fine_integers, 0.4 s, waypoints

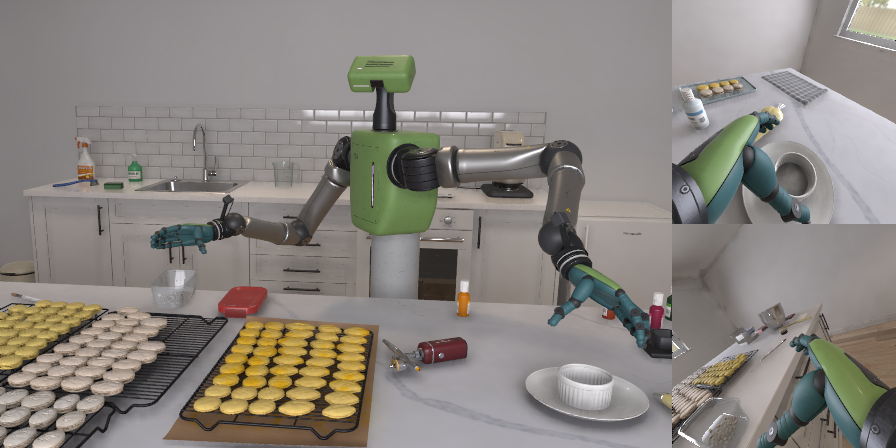R 645 -120 94, 53 77 -34, 85 -49 21, 96, tips 15 -29 113, 21 122 114, 4 123 115, -13 123 111, -29 119 91. L 106 895 121, 58 41 -70, 58 -82 0, 96, tips 15 24 116, 21 -118 117, 4 -119 117, -12 -120 114, -28 -115 95. Camera 937 1646 512, -40 -90 -20, -91 40 1
64469,-12035,9355,-18855,-12729,-14892,9600,1496,-2888,11325,2113,12180,11391,403,12261,11487,-1294,12332,11081,-2893,11877,9063,10576,89454,12099,-25697,-8171,-10829,9600,1490,2440,11571,2111,-11804,11666,358,-11852,11732,-1239,-11952,11410,-2794,-11467,9454

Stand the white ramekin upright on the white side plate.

64473,-12040,9346,-18855,-12728,-14891,9600,1532,-2888,11365,2120,12175,11396,381,12241,11450,-1287,12333,11077,-2894,11903,9093,9213,88458,16359,-25719,-8138,-10855,9600,1483,2449,11564,2106,-11809,11661,363,-11856,11725,-1231,-11975,11415,-2819,-11607,9380
